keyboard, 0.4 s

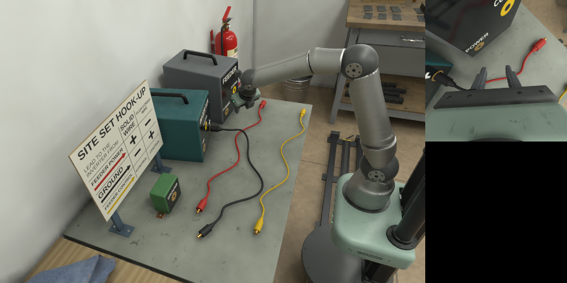R 72 758 1041, -12 89 45, 90 -10 43, 42. Base. Camera 857, -5 67 74, 100 7 0

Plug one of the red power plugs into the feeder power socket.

> d38 f1 w39 k1 e23 j3
